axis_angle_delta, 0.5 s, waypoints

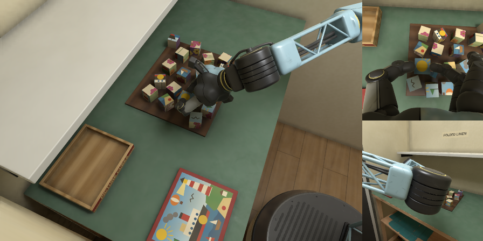R 745 37 104, 65 6 -76, 12 -99 3, 32, tips 0 -29 158, 30 111 167, 0 26 160, -30 111 167. Camera 482 459 738, 29 -45 -84, -83 -56 1

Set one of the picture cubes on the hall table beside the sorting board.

position: -9.7 8.5 -0.9; rotation: 0.13 0.22 0.97 3.1; gripper: 1.7; thumb: 0.0 0.2 -0.1; index: 0.0 0.0 0.0; middle: 0.0 -0.3 -0.1; ring: 0.0 0.0 0.0
